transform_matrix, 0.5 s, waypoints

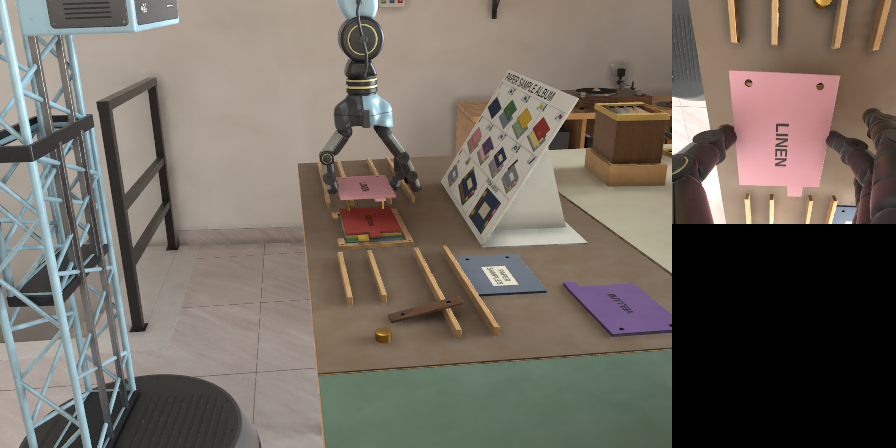R 579 -76 85, 1 -1 -100, 100 7 1, 100, tips 0 -65 176, 30 95 177, 0 58 178, -30 97 176. Camera 526 -1330 448, -1 94 -34, 100 -1 -3
matrix: -0.067 0.998 0.012 0.579 0.998 0.067 -0.011 -0.076 -0.012 0.011 -1.000 0.085; gripper: 0.100; thumb: 0.000 -0.065 0.176; index: 0.030 0.095 0.177; middle: 0.000 0.058 0.178; ring: -0.030 0.097 0.176

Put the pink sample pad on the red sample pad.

matrix: -0.066 0.998 0.015 0.589 0.998 0.066 -0.012 -0.131 -0.013 0.014 -1.000 0.072; gripper: 0.085; thumb: 0.000 -0.047 0.176; index: 0.030 0.095 0.176; middle: 0.000 0.034 0.176
